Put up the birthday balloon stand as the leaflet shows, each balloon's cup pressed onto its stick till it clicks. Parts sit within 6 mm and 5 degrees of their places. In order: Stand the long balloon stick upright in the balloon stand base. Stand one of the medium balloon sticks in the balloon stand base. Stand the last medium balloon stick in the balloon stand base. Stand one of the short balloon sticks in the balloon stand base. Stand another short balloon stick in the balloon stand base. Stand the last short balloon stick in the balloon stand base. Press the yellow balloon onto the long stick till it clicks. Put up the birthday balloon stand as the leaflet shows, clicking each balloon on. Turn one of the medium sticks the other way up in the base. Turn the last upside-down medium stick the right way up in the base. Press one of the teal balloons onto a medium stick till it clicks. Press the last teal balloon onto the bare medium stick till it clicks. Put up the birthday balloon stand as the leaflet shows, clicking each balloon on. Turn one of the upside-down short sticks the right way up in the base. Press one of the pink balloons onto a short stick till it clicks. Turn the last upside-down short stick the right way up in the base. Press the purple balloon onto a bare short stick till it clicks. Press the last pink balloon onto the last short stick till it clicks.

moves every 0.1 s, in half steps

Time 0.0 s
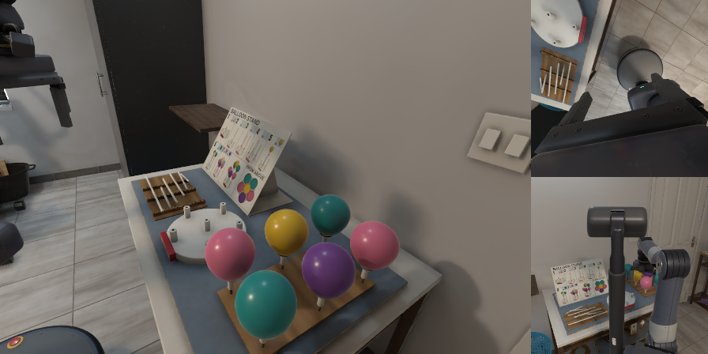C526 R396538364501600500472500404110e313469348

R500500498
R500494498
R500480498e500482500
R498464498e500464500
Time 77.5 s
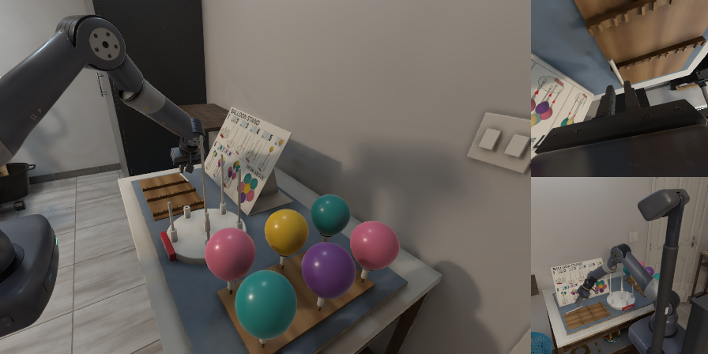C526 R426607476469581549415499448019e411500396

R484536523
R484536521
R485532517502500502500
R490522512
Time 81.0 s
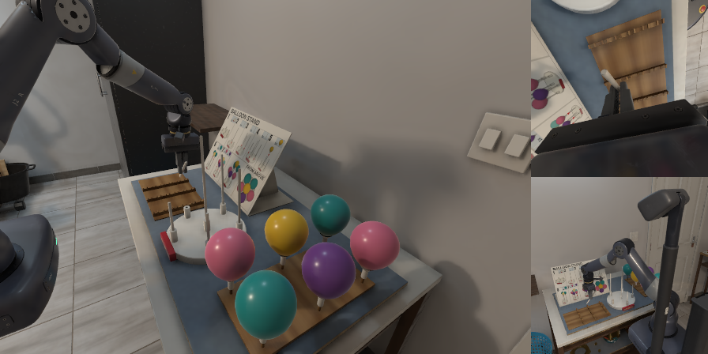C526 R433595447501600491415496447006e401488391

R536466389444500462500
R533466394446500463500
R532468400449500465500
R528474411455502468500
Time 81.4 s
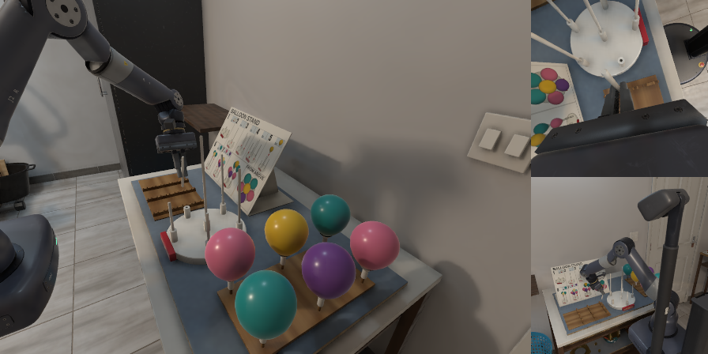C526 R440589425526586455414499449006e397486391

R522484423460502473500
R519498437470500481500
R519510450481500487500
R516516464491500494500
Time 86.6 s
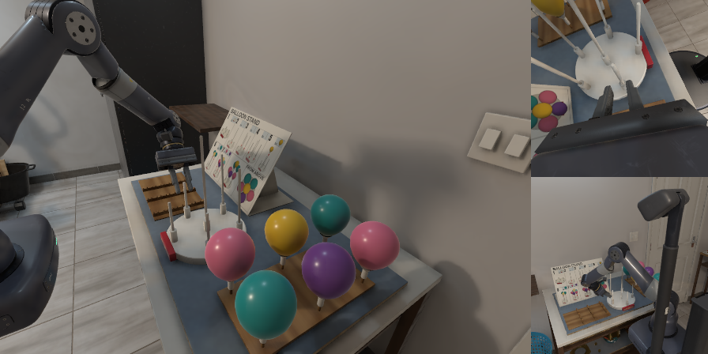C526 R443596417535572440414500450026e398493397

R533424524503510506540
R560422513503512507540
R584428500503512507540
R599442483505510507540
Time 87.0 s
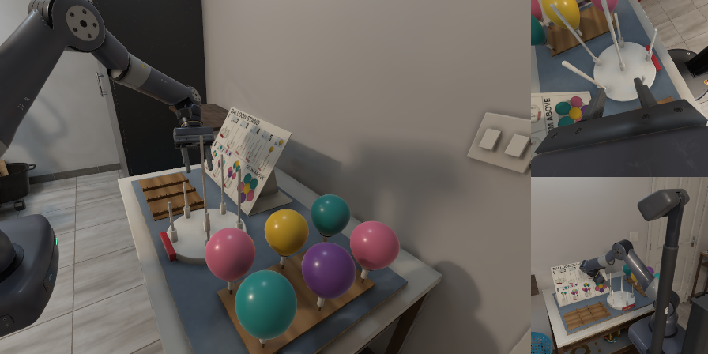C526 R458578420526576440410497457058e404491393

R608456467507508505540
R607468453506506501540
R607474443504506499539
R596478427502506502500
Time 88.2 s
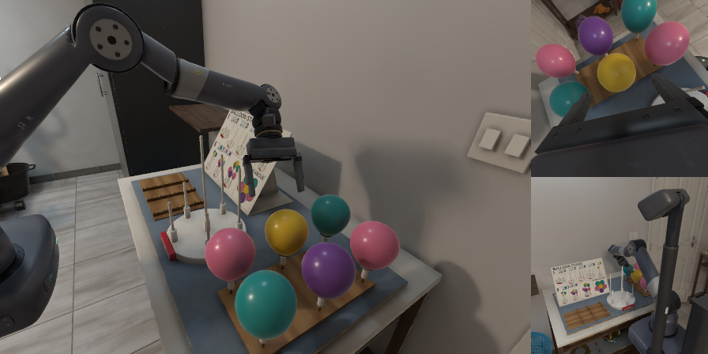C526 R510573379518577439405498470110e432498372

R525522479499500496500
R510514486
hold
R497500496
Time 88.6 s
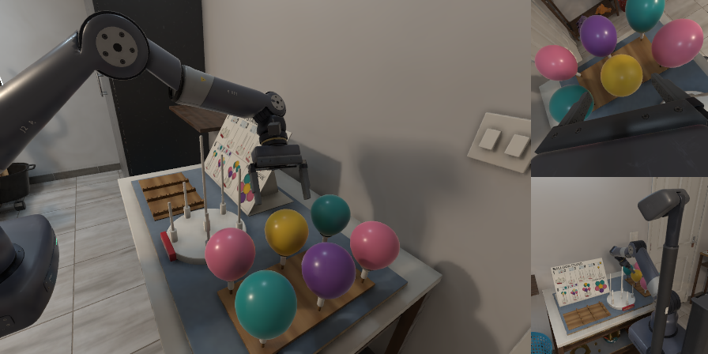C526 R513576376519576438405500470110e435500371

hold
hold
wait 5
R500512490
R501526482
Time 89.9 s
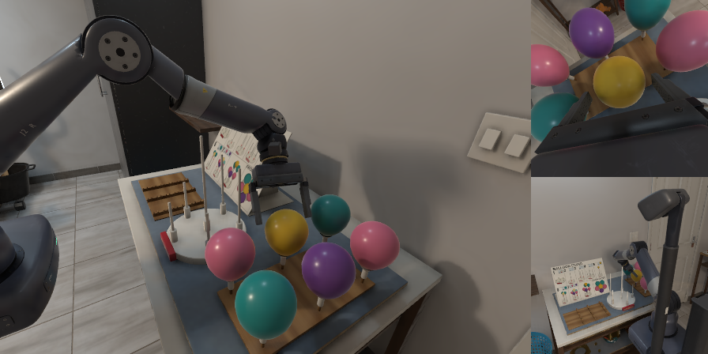C526 R514586369519576438405500470110e437502369

R507532472
R504526477502500498494
R497514484504500489500
R490502490505500483497
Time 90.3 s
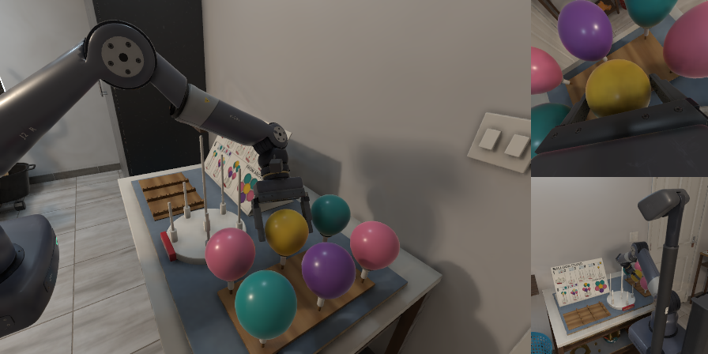C526 R516592364520577439405501470104e439502367

hold
R496498499503498495500
hold
R498498498500500500494
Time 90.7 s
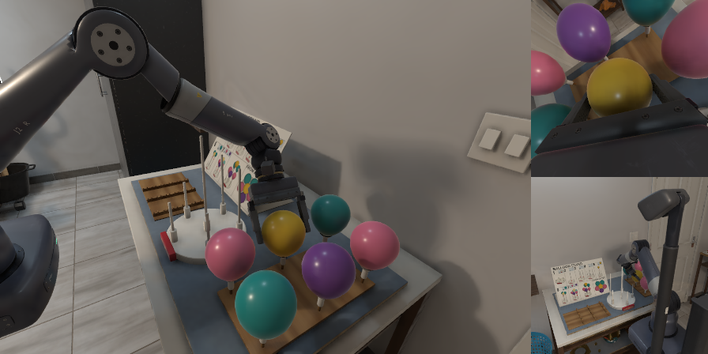C526 R515592364526576441405509470102e437499367

hold
R498498498500500500494
R498498498
R498498498500500500494
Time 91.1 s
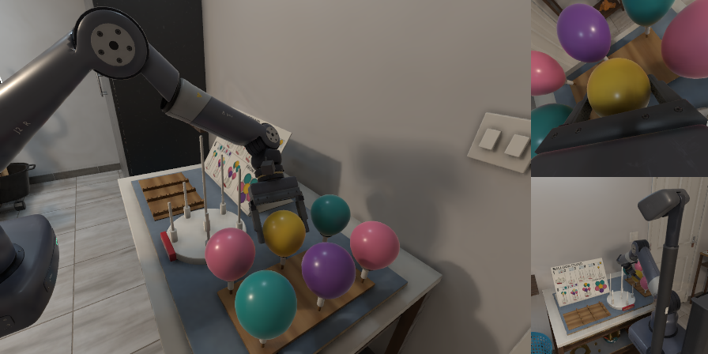C526 R514592364526576441405509470096e437499367

hold
hold
R498500498500500500504
hold
R498498498500500500504
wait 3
R500480498500500500504
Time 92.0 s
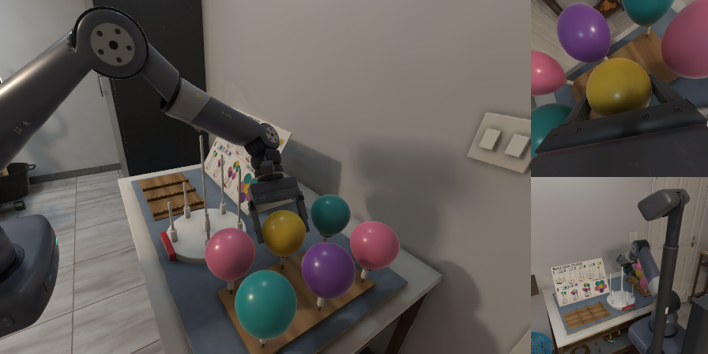C526 R514592364526576441405509470098e437499367

R498460500
R491440504500498500500
R480424512
R464412523498494502500
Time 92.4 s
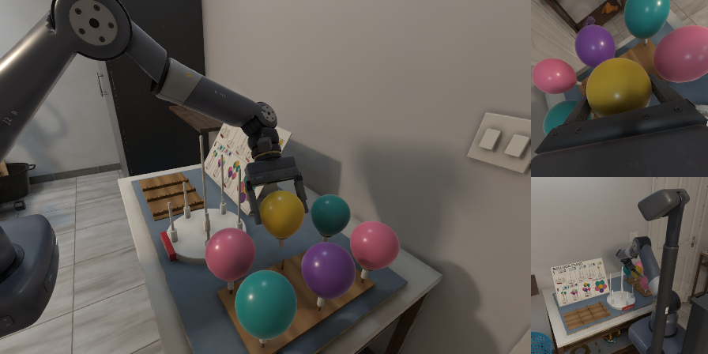C526 R512578366527576441406509468098e432493365

R449406532496492503500
R440402540496490503500
R435402541497490505500
R435404541497488505500
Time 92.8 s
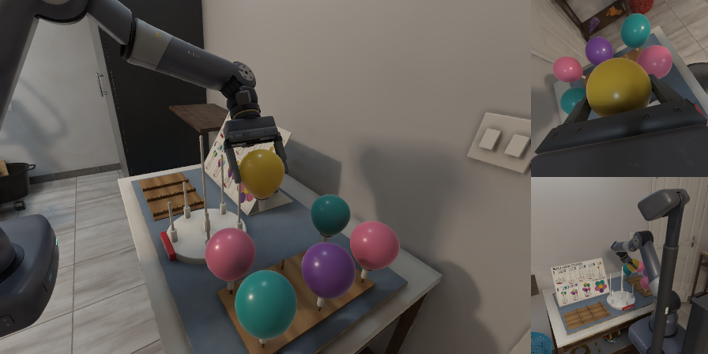C526 R499557375530575442408506460098e419481365

R433406541496488503500
R431406542496488503500
R431406542496488503500
R432410539496488503500
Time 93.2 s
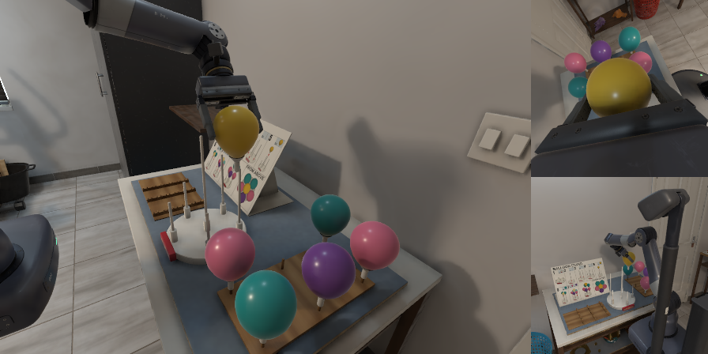C526 R484537384535574443413503451098e405472363

R432410539498486502500
R436416537498488502500
R442428529498490502500
R450442526500490502500
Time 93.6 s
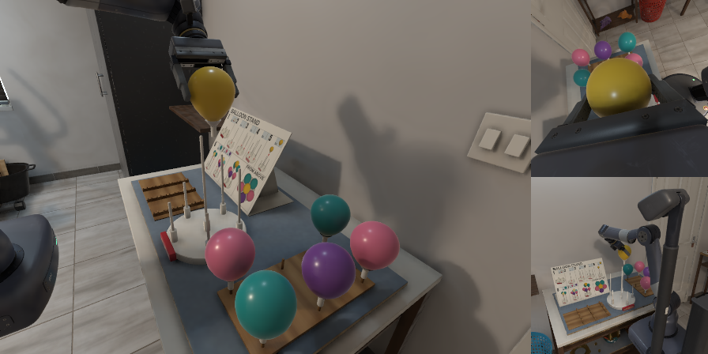C526 R471520392539574445418501443098e394467360

R455456521500490502500
R466474513500492502500
R475488507500494502500
R489504498
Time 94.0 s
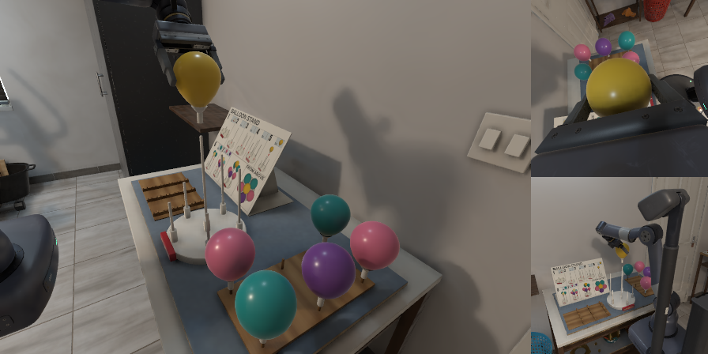C526 R464515395541575448421501439098e389465358

R499516492
R503514493
hold
hold
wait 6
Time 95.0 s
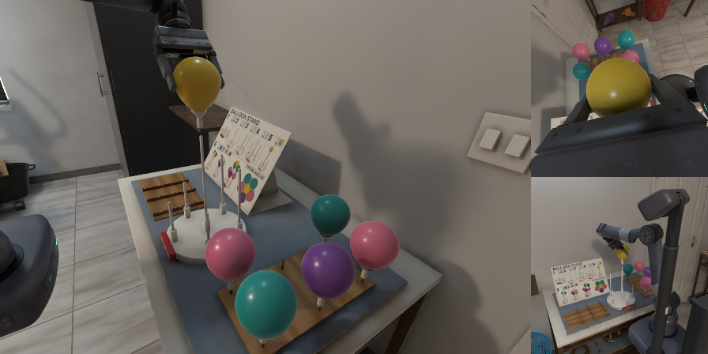C526 R464518394541575448421501439098e389465358

R501498496
hold
hold
R500500498
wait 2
R498504498
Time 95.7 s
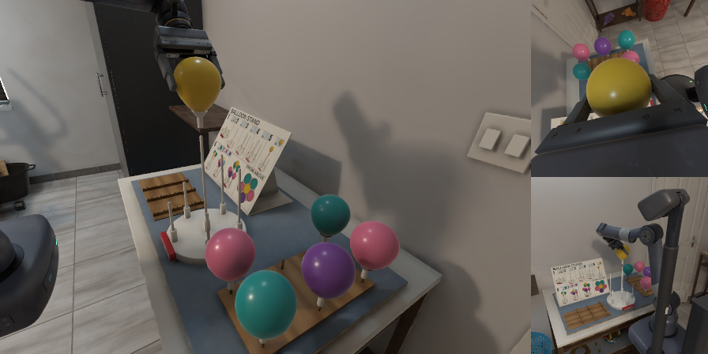C526 R464518394541575448421501439098e389465358

R496508501502500500500
R496510503502500498500
R496508501502500498500
R498508500
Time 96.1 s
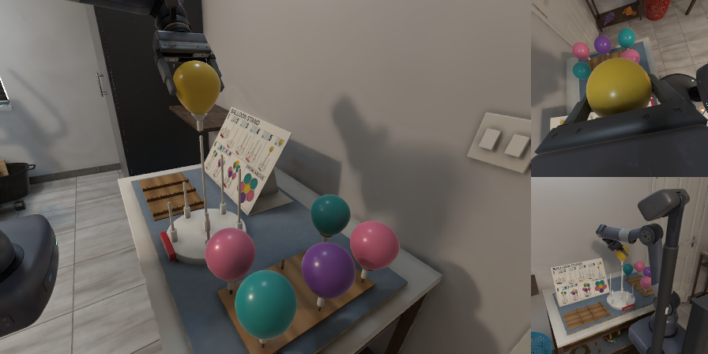C526 R464520395541575448421502439098e389465358

R500510498
R500512498
R501508496
R501506494
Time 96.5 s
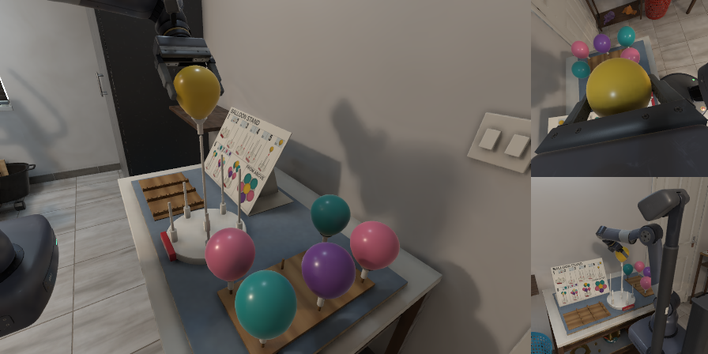C526 R464522395542575449421502439098e389465358

R503504493
R503504493
R501504494
R501504494
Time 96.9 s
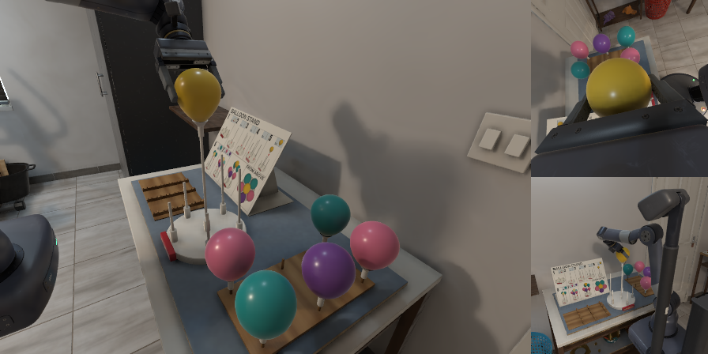C526 R464523394541575448421502439098e389465358

R500506498
R498508500
R498510500
R500510498
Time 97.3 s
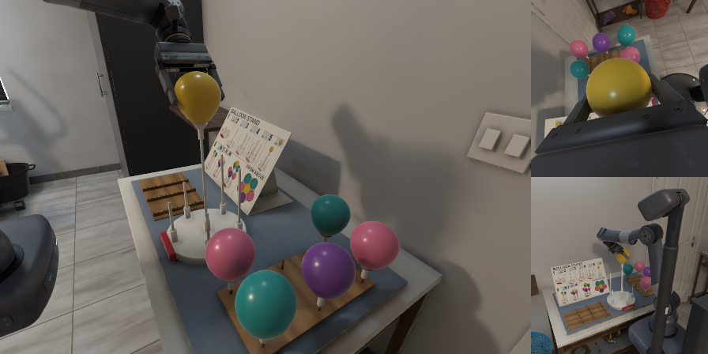C526 R464525394542575449421502439098e389465358

R500510498
R500510498
R500508498
R500500498
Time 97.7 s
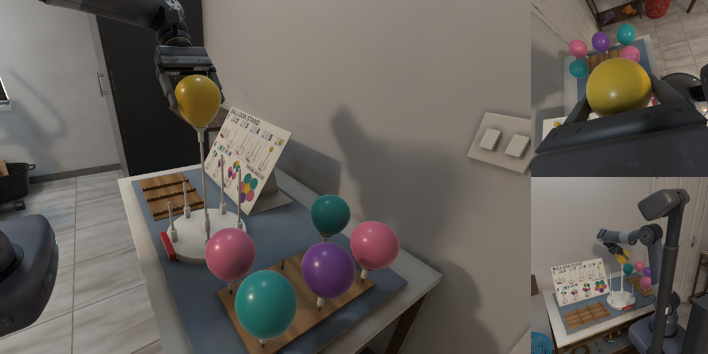C526 R464526394542575448421502439098e389465359

hold
hold
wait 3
R498500500
R496500503
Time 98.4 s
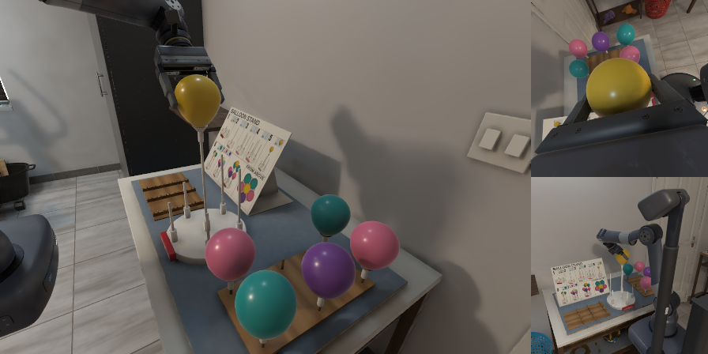C526 R464526395542575448421502439098e389465359

R497500505
R497500505
hold
hold
hold
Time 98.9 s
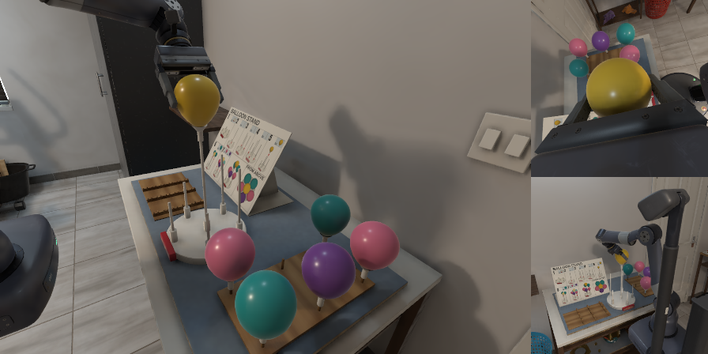C526 R463526396541575448421502439098e390465359

R500500498500500500512
hold
hold
hold
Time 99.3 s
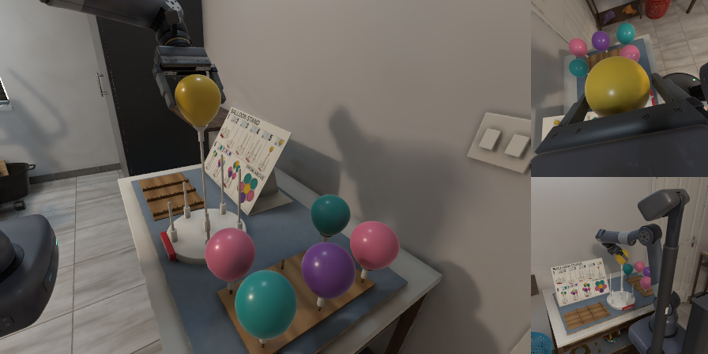C526 R463527396541575448421502439110e390466360

R494490503
R487474515
R478458525
R471446532
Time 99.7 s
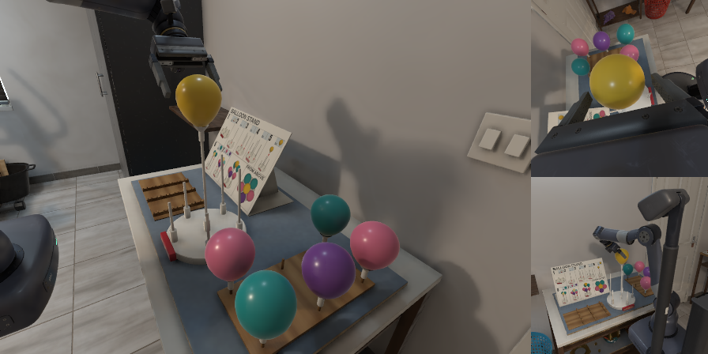C526 R460520400541575448421502439110e389466360

R477442529501494504500
R492448514500486508500
R513458493500478512500
R536470475499466518500
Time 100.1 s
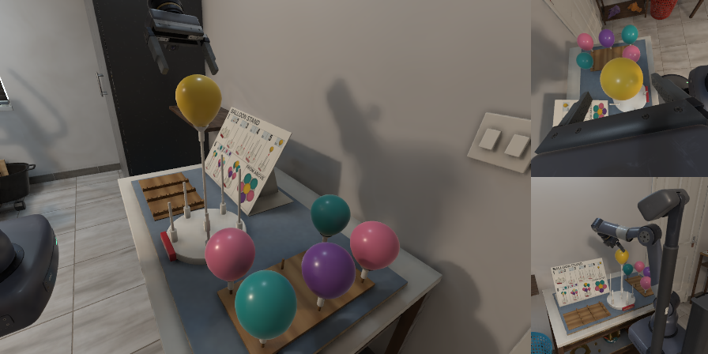C526 R460510402542578454429496429110e388465360

R558486462500456522500
R575504457503448526500
R586522457505442526500
R594536460507438525500
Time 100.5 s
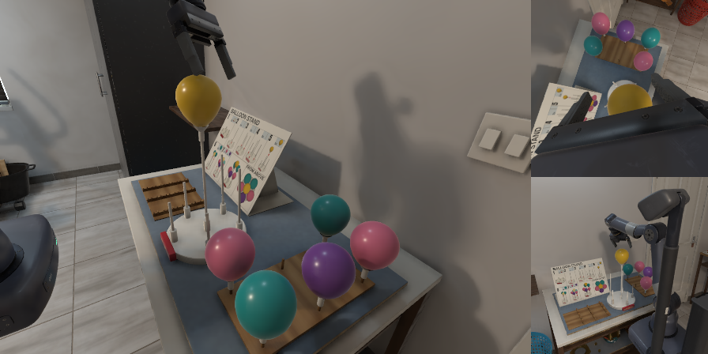C526 R477512394542587472464488408110e390464353

R597546463510436522500
R599556465512436518500
R597562465511438514500
R596568468512438510500
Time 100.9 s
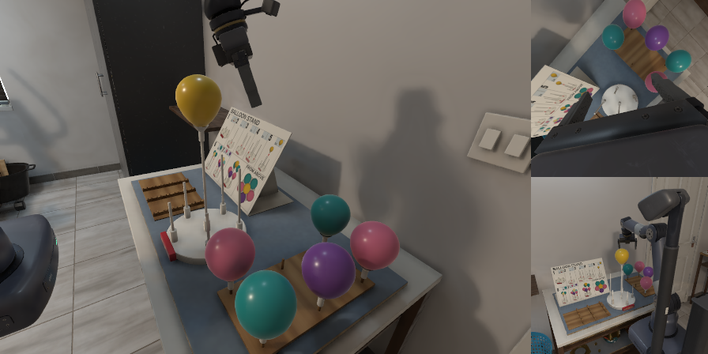C526 R498524387537593498511494401110e399466349

R590574471511438506500
R588580471513438504500
R585582474512442500500
R581586474511442496500
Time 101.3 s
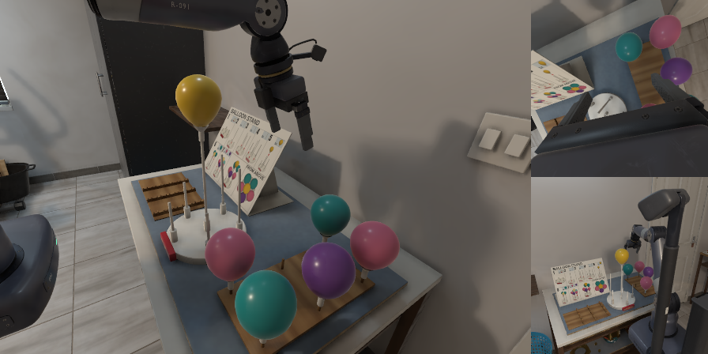C526 R517542381531593521553502415110e416473346

R577590477513442491500
R575590478514446489500
R569588477514448487500
R561580480512452488500
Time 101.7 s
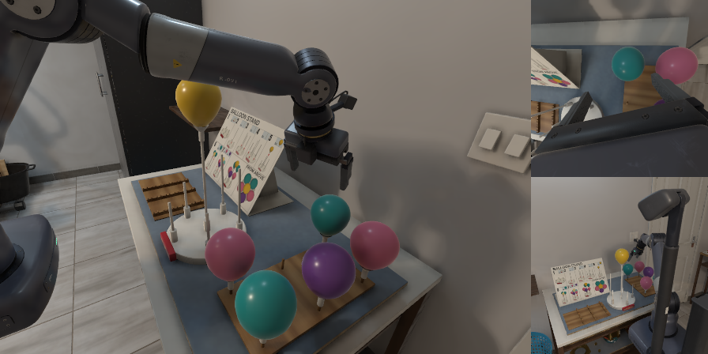C526 R533561376525588541582504443110e434487342

R550570486512458488500
R539558493510468488500
R526544497506480491500
R513532504503490495500
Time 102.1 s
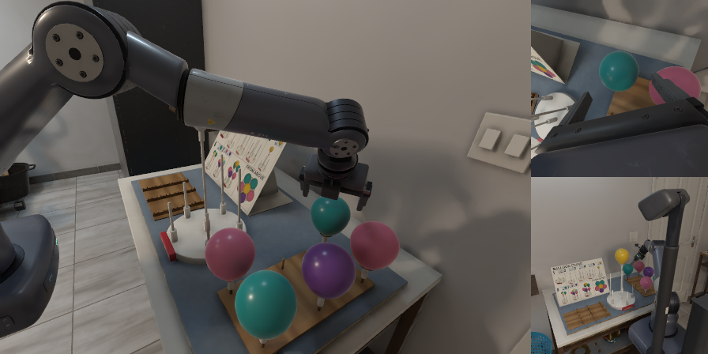C526 R541573374521583551592501461110e446502338

R505518505502496498500
R501506504
hold
hold
hold
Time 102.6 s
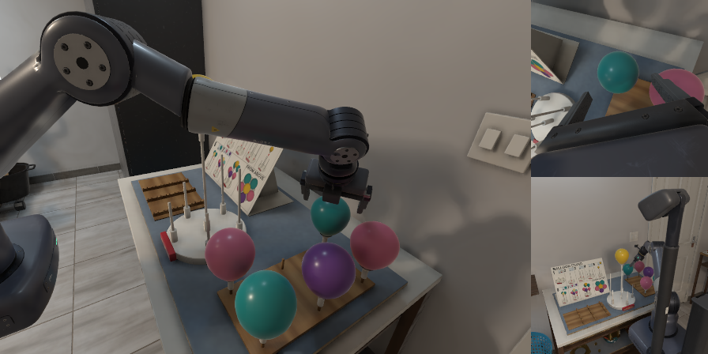C526 R542575375521583552592500462110e448504338

hold
hold
hold
R496498501
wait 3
R502510510
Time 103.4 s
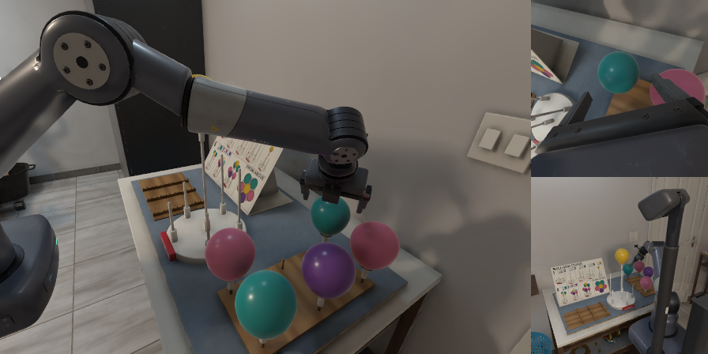C526 R541575375521583552592500462110e447504338

R504526522
R508540533
R511546537
R511548535
